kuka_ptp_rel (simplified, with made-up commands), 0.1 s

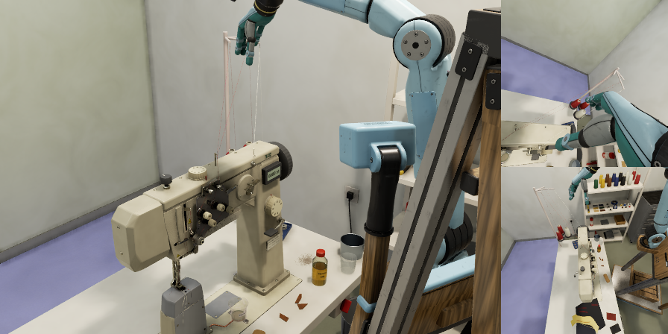R joints -13 7 15 72 -19 69 29, 721 154 759, 0 0 -100, 100 0 0, 94, tips 40 3 125, 22 111 122, 4 112 125, -13 109 121, -28 105 102. Torso joints 736. Camera -500 757 1054, 82 -40 -41, -44 -90 0

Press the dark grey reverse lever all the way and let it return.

GRIP(46.4)
SET_thumb({thumb_x -5.7, thumb_y 26.8, thumb_z -17.0})
SET_index({index_x 1.0, index_y 5.7, index_z -6.0})
SET_middle({middle_x 0.0, middle_y 11.9, middle_z -8.6})
SET_ring({ring_x -1.6, ring_y 11.2, ring_z -8.3})
SET_little({little_x -3.8, little_y 6.3, little_z -5.7})
